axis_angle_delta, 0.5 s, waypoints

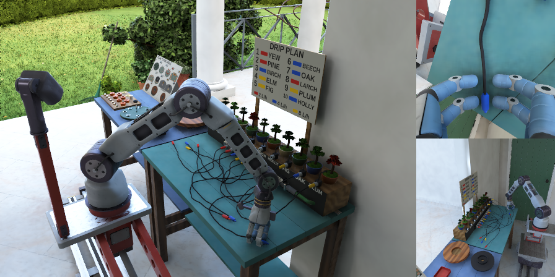R -142 -392 0, -11 17 -98, 48 -85 -20, 20, tips 18 -18 131, 18 18 129, -18 18 130, -18 -18 131. Base. Camera -831 299 915, 73 -50 -46, -56 -83 0

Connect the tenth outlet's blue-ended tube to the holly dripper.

position: 0.0 0.1 -0.2; rotation: 0.86 0.32 -0.40 0.3; gripper: 0.7; thumb: 0.0 0.7 0.0; index: 0.0 -0.7 0.1; middle: 0.0 -0.7 0.1; ring: 0.0 0.9 0.0
base: 0.0 0.0 0.0
